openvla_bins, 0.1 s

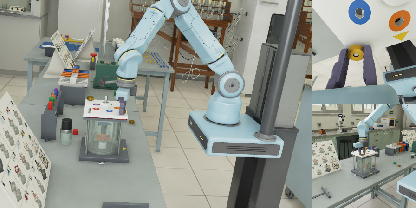R -123 18 1378, -12 95 29, 7 -29 96, 25. Base. Camera 1421, 12 -95 -29

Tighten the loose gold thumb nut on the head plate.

128 128 128 128 128 128 60 128 128 128
